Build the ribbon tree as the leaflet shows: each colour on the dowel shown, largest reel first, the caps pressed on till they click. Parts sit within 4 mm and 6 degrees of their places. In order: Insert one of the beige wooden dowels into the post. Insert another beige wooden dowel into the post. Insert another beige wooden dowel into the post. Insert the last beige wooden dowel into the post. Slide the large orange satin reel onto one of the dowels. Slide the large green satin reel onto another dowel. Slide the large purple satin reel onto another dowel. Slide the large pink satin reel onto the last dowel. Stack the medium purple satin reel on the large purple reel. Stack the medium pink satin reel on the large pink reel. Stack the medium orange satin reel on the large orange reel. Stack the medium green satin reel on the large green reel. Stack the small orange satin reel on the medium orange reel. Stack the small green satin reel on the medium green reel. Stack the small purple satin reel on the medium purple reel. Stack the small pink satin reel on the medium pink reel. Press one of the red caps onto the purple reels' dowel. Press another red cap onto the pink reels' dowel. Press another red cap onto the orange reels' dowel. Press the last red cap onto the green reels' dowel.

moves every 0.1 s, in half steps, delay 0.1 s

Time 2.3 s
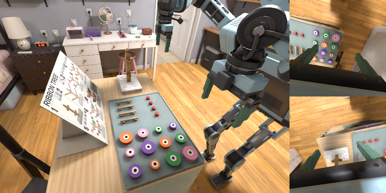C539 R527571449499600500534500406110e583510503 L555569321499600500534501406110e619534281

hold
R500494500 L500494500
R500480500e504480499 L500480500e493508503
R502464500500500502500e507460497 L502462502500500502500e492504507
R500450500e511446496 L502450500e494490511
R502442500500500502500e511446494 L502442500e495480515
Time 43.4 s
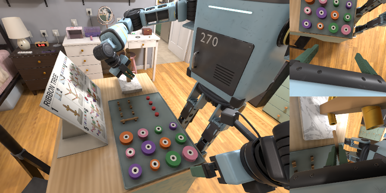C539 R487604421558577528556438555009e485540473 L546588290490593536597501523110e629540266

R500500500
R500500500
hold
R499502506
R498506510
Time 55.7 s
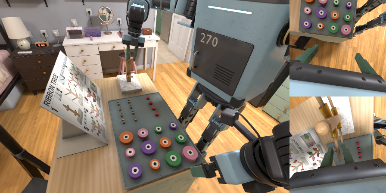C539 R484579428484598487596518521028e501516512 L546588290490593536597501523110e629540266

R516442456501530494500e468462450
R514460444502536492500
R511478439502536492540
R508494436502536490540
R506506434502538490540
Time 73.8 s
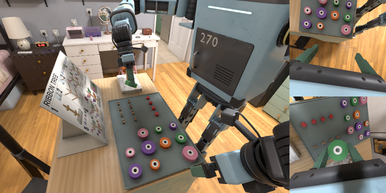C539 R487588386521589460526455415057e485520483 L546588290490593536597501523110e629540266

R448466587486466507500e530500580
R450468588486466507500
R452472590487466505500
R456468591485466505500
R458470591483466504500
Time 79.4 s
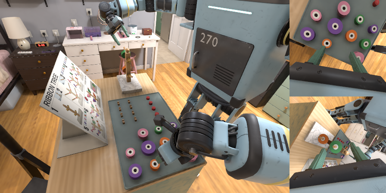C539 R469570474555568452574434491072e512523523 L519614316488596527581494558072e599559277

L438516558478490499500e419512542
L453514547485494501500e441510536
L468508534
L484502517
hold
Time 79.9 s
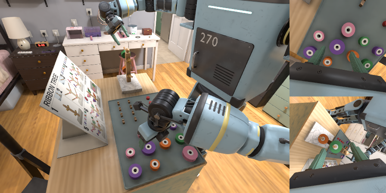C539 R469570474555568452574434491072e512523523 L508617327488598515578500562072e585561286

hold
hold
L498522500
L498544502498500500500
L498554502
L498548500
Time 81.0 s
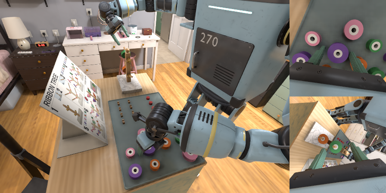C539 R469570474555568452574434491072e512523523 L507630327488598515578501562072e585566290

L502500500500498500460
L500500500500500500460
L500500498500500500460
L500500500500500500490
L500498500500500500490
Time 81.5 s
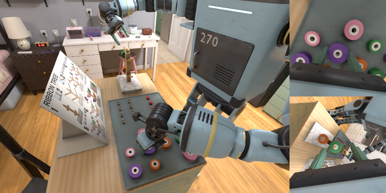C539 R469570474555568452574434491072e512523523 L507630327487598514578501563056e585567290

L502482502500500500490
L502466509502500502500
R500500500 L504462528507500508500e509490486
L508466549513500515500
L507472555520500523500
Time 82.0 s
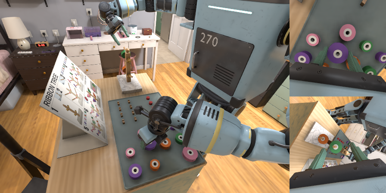C539 R469571474555568452574434491072e512523523 L508623333482596519578502563056e587565287

L504478550525500526500
L500482547527500526500
L499484551527502526500
L499486553527502526500
L496488556527502524500
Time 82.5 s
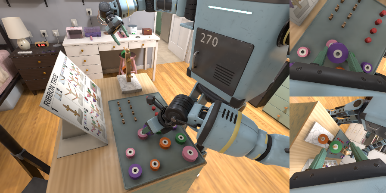C539 R469570474555568452574434491072e512523523 L508618346460582541577506563056e598572286

L495492560529504525500
L494492564530506523500e519526516
L492494568530504521500e512526521
L487496571533504519500
L485500579534506515500
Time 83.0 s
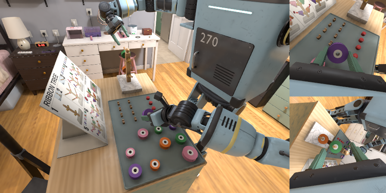C539 R469570474555568452574434491072e512523523 L506616364448558563579504561056e603579292

L480500582534508511500
L477500589534508505500
L473498595535508499500
L471490598533506491500
L472486594530504482500
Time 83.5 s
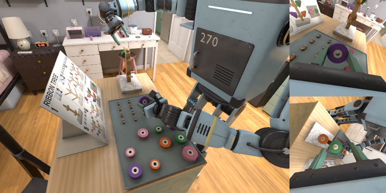C539 R469570474555568452574434491072e512523523 L500615388452533581583486555056e595589308

L473482586526502475500e449506557
L475482578522498472500e450496544
L477476571517496471500e453490537
L482476566512496472500e458488534
L485478552508498481500e464488525
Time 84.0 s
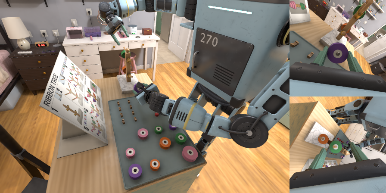C539 R469570474555568452574434491072e512523523 L493610410459528587575456550056e582588321

L490482537
L494488519500500498500
hold
hold
hold
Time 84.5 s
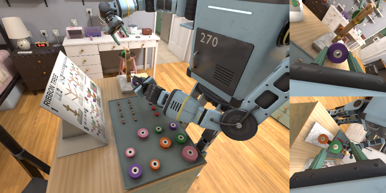C539 R469570474555568452574434491072e512523523 L492607415460528587573453549056e578587324

hold
L489490506
L479478514
L471474518
L473478519
L481484514
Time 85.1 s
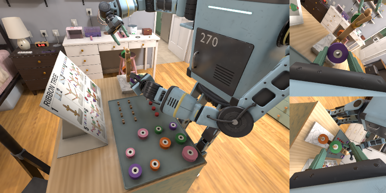C539 R469570474555568452574434491072e512523523 L487603418460528587573453549056e573584327

L489494512
L493502513
L495504513502500500500
L496506511
L496506509
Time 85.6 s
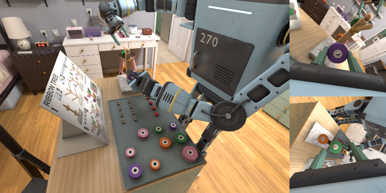C539 R469570474555568452574434491072e512523523 L485602421460528587573452549056e571584331

hold
L500502502
hold
hold
hold
Le492490490
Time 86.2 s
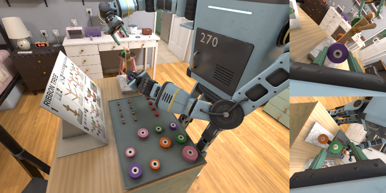C539 R469570474555568452574434491072e512523523 L484603422460528587573452549056e571584332

Le485482483
Le485480483
L496506509
L490512527
L489520541
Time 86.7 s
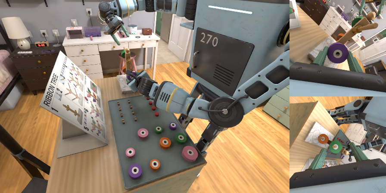C539 R469570474555568452574434491072e512523523 L483604425460527587573452549056e568581332

L486522544
L485520540
L487518534
L491514525
L495508515498500500516e489490512
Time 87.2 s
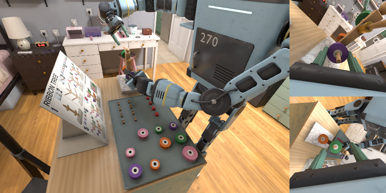C539 R469570474555568452574434491072e512523523 L480609435460527587573452549056e566581345

Le490490500
L500500500500500500500
hold
hold
L503492484
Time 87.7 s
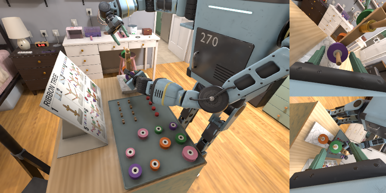C539 R469570474555568452574434491072e512523523 L480609436460528587573452549072e565580345

L512480462
L522470437
L529462420e518494397
L535462411e523488392
L540464410498502500500
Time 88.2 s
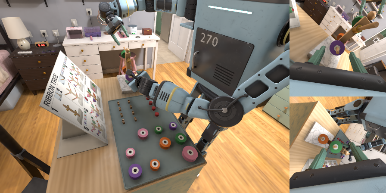C539 R469571474555568452574434491072e512523523 L486601418459528587573452549072e569579323

L542470409492508500500
L546478408485514501500
L548484408479518502500
L551490407475520501500
L555498407471520502500
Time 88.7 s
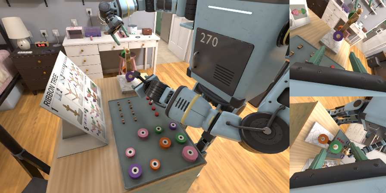C539 R469570474555568452574434491072e512523523 L499596393469541586579461547072e577570299

L557504408469518501500e532450429
L559510408469516501500e537450434
L559516408469512501500e543454442
L561522409467510501500e546458447
L561526409467510499500
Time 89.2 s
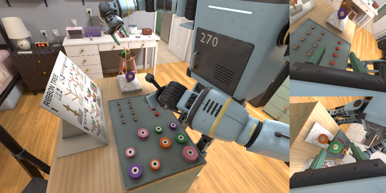C539 R469570474555568452574434491072e512523523 L514599369477564573585476547072e588558282

L562530411467508499500
L562530413465506499500
L562534413464504498500
L564536413464502496500
L564536413464500494500e551468474
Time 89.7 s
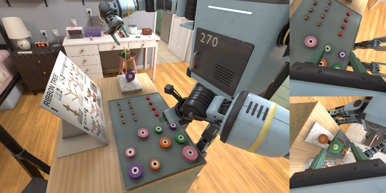C539 R469570474555568452574434491072e512523523 L531608345481584550587491548072e603550272

L561534415464498494500
L558530418468498495500
L557528424473498494500
L548522439482498496500
L534516458492498498500
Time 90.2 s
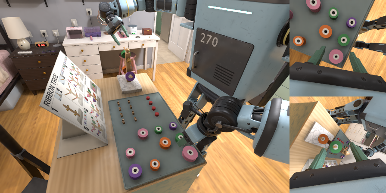C539 R469570474555568452574434491072e512523523 L546616324484595526586501551072e617544268

L519510478
hold
L500500498
hold
L500500500498500500500
L500516502
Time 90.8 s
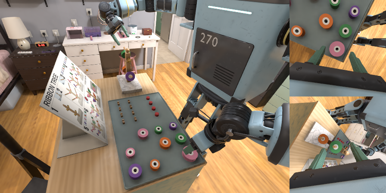C539 R469570474555568452574434491072e512523523 L549617321484595525586501552072e620544267

L497536503
L497550503e484516507
L497552503
L498540502500500500500
L502528500
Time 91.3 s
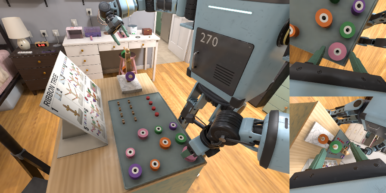C539 R469570474555568452574434491072e512523523 L548628322484596524586501552072e617548269

L500514500
hold
hold
L500502500500500500460
L500502500500500500460
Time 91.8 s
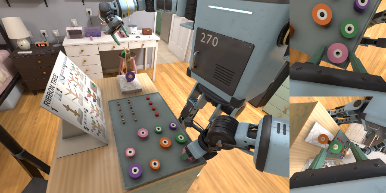C539 R469570474555568452574434491072e512523523 L548630322484596525586501552071e617549269

L497502497500500502460
L498502498500500500490
L498502500500500500490
L496490501500500502490
L493472503
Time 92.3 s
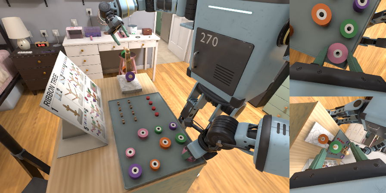C539 R469570474555568452574434491072e512523523 L548629322484596525586501552055e617549269

L481456521504500501500
L465452548508500500500
L452452570518500502500
L443448582530500504500e451506510
L442446590536498506500e452508512
